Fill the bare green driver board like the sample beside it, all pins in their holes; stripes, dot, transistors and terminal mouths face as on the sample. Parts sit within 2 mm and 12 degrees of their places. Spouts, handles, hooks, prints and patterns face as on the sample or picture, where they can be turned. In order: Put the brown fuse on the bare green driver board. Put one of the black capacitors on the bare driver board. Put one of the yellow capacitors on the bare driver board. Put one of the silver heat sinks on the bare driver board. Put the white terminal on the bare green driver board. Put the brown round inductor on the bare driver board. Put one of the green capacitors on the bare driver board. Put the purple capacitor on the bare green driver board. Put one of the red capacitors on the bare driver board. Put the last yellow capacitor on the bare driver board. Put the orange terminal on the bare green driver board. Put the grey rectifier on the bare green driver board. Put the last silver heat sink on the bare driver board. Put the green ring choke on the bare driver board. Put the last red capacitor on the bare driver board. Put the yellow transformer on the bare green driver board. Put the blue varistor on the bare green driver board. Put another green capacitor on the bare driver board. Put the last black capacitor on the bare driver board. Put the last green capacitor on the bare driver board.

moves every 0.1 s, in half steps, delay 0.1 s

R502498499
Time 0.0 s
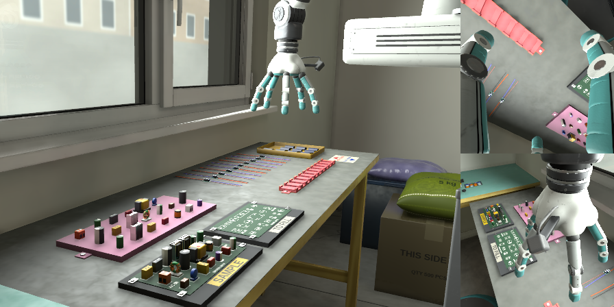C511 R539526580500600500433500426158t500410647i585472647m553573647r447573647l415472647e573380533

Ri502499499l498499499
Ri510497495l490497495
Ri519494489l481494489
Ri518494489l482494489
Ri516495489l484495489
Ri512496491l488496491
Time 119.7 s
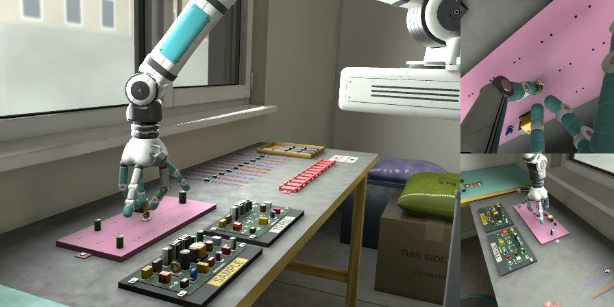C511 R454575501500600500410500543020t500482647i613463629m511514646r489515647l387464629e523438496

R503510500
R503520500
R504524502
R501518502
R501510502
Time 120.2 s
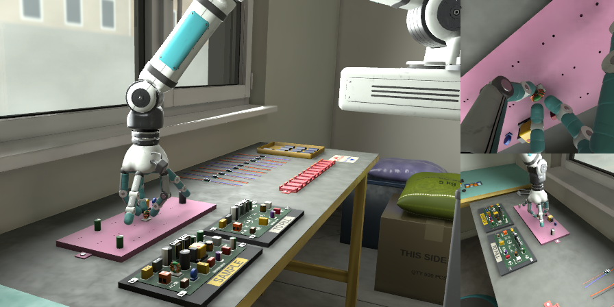C511 R454580501500600500410500543020t500482647i613463629m511514646r489515647l387463629e522441496

hold
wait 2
Rt500503500m498498500r502497500
Rt500505500m497497500r503496500
Rt500505500m497497500r503495500
Rt500505500m497496500r504495499
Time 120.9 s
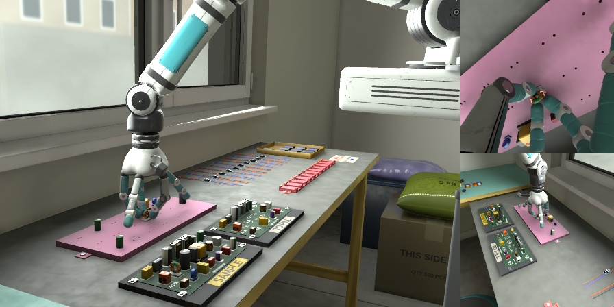C511 R454581501500600500410500543014t500485647i613463629m509513647r491512647l387463629e522441496

Rt500505500m497496500r504495499
Rt500505500m497496500r504495500
Rt500500499m497495500r501499500
Rt500504497i499500501m498497497r503497497l500500501
Rt500509494i496501504m495494494r505493494l503501503
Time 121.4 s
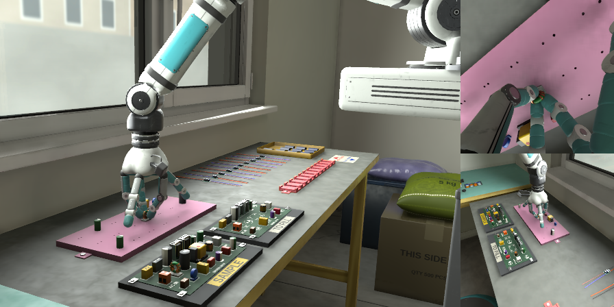C511 R454580501500600500410500543006t500488647i613463629m507509648r493508648l387463629e522441496

Rt500514492i494502505m493492492r508490492l506502505
R502492499i494502505l506502505
R502480499i494502505l506502505
R503468500i494502505l506502505
R503456500i494502505l506502505
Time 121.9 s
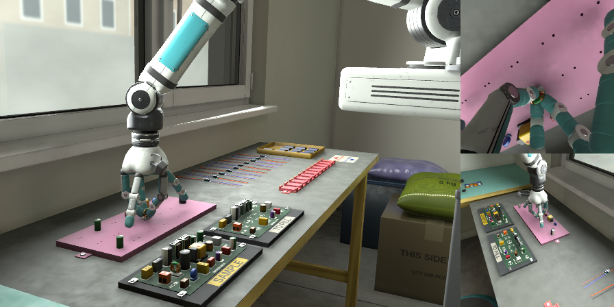C511 R454578501500600500410500543004t500490646i605466636m507508646r494508646l394466635e523439496

R510454500498494501500i494502504l506502504
R523462497500484500500i497501502l506502504
R545474496500466500500i498501501m493492495l507502504
R570488492500444500500i497501502l507502504
R591496491500426500500
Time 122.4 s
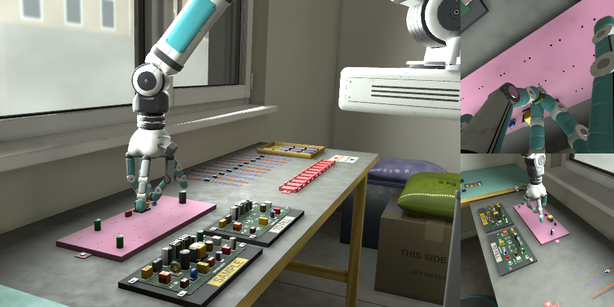C511 R460570500500600500403500526004t500490646i599468640m507508646r494508646l404469642e528428495

R604498489500416500500i496501502l505502502
R609498488500412500500
R610498489502410499500l503501501
R608498490502410499500i497501501
R608498490499412498500
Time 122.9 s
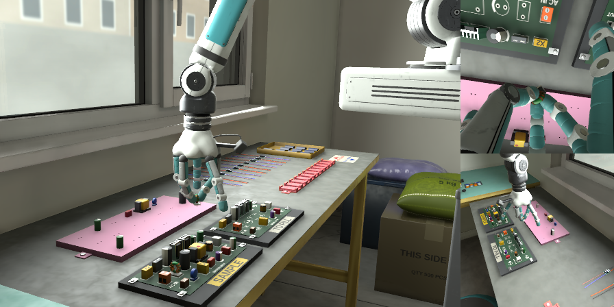C511 R488570498499600500413500450004t500490646i594469643m507508646r494508646l410471644e536415494

R598504491499420498500i496501502
R580512492500434500500
R554524494502454499500
R529534498502478499500
R512536499499492498500
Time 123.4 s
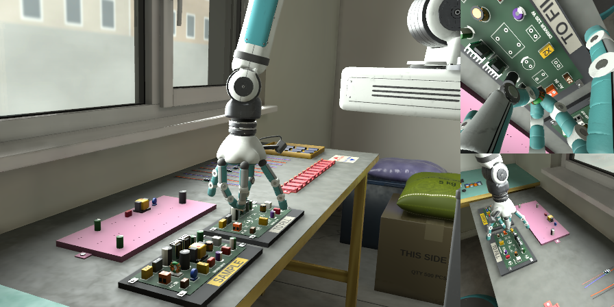C511 R508573496500600500455500410004t500490646i590470645m507508646r494508646l410471645e537414494

R503530500
R503518500
R503506500501500502500
hold
R503498500
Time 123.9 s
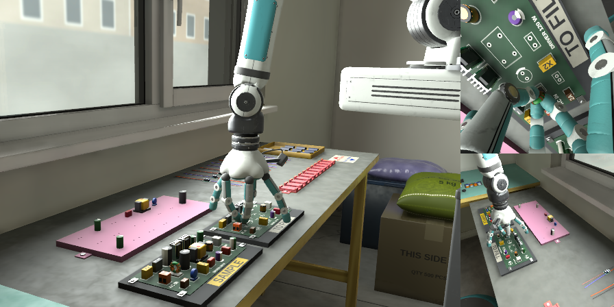C511 R508579496500600500457500410004t500490646i590470645m507508646r494508646l410471645e535418494

hold
hold
R502498499500496500500
R500500497
hold
R502502499500498500500t500513492i499501500m494493494r508490492
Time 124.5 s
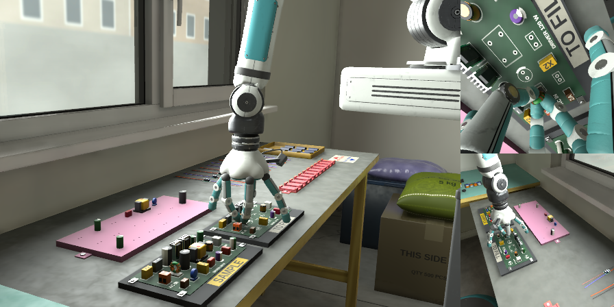C511 R508580495500600500459500409004t500490646i590470645m507508646r494508646l410471645e534418494

R503506500
R503508500
R503506500
hold
hold
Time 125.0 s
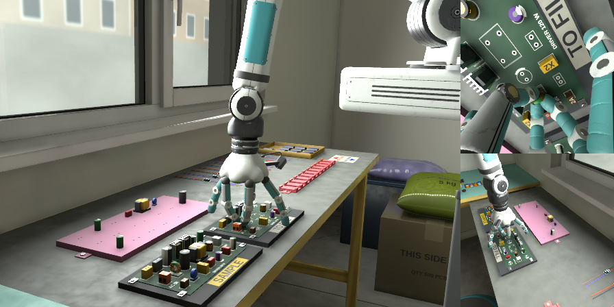C511 R508581495500600500460500408004t500491646i589471645m507508646r494508646l410471645e533420494

Rt500509495m496495497r506493495
Rt500503499m499499500r502498499
Rt500499500m500501500r500501500
hold
Rt500499499m500501499r500500499
Rm501501499r499501499
Rt500496500i502499499m502503500r498503500l498500499
Rt500494500i510497495m503504500r497504500l490497495
Ri516495491m502503501l484495491
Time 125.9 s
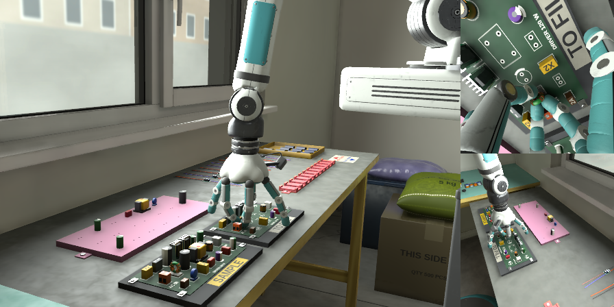C511 R508581495500600500460500408013t500485646i591470644m509512646r492511646l408470643e533420494

Ri515495490l485495490
R503496500t500499501i513495490r499502501l488496491
R503488500i509497492l492497493
R500478500i506498495l494498495
R498468501500504500500i504499497
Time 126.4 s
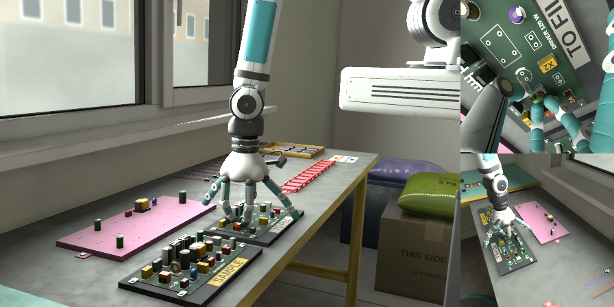C511 R508579495500600500460500409019t500482647i610464631m510514647r490514647l389464631e534418494

R490462503500510500500l498499498
R465466507500526500500
R436476511500546500500
R409488516500566500500
R390496521498578501500
